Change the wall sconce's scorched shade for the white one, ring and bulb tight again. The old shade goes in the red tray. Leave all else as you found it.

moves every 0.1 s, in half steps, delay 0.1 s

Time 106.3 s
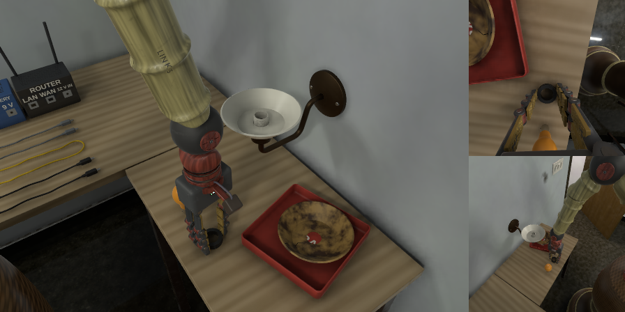C543 R481660362500600500426500433043e451491341

hold
R498498499500500500492
hold
hold
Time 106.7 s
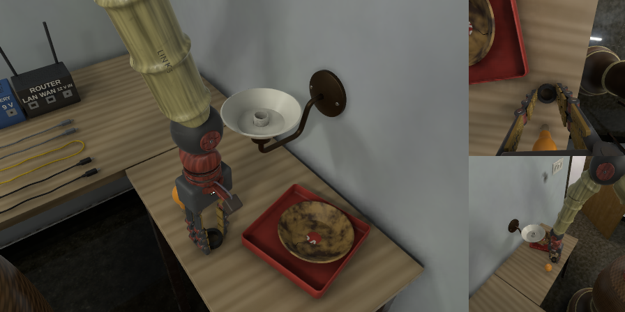C543 R481660362500600500426500433042e451491341

hold
R499498497500500500504
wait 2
R499474497500498500500
R499446497500494500500
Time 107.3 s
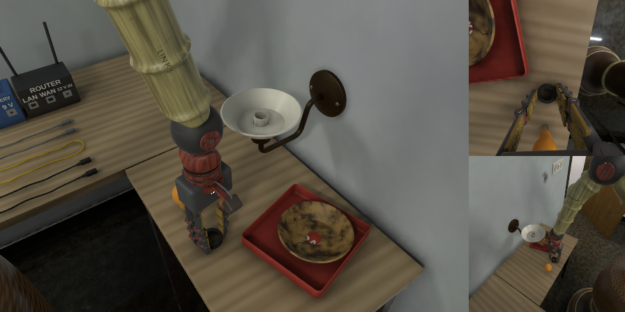C543 R481659362500600500426500433042e451491341

R502420501502484501500
R501408503502472501500
R505400504500466500500
R505400504500464500500
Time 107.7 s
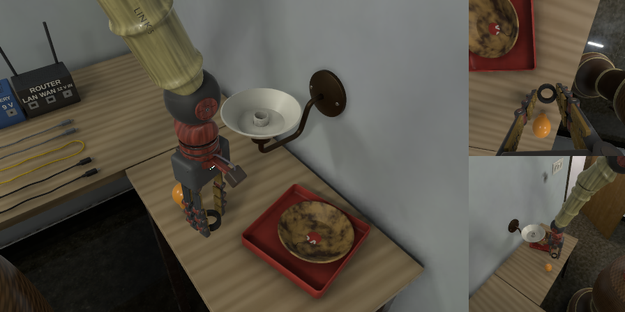C543 R482642363501600501437501422042e443481336

R505402504499464502500
R507402505499464502500
R507400505499462502500
R507400505500462500500
